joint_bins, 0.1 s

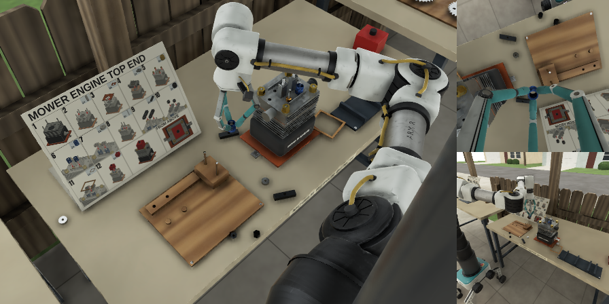R joints 50 77 -46 114 83 -97 -1, 474 -473 204, 1 -1 -100, 83 55 0, 17, tips 0 -14 199, 13 7 199, -14 8 199. Torso joints 400. Base. Camera 8 103 1024, 40 -48 -79, -77 -64 0

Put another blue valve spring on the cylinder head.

128 135 131 121 133 127 141 3 128 128 128 128 128 128 128 128 128 128 128 128 128
